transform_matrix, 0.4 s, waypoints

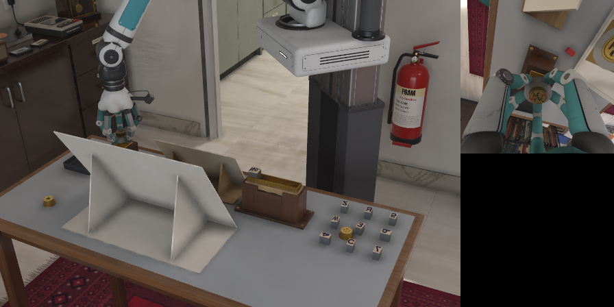R 623 -3 128, 1 0 -100, 98 21 1, 40, tips 0 -28 146, 29 -9 146, 16 24 146, -16 22 146, -26 -8 145. Base. Camera 738 1524 880, -25 -84 -48, -95 30 -3
matrix: -0.208 0.978 0.008 0.623 0.978 0.208 0.004 -0.003 0.002 0.009 -1.000 0.128; gripper: 0.040; thumb: 0.000 -0.028 0.146; index: 0.029 -0.009 0.146; middle: 0.016 0.024 0.146; ring: -0.016 0.022 0.146; little: -0.026 -0.008 0.145
base: 0.000 0.000 0.000

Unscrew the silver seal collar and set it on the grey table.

matrix: -0.881 0.474 0.004 0.621 0.474 0.881 0.002 -0.004 -0.003 0.003 -1.000 0.129; gripper: 0.025; thumb: 0.000 -0.009 0.136; index: 0.001 -0.003 0.131; middle: 0.003 0.000 0.131; ring: 0.000 0.002 0.131; little: -0.003 0.000 0.131
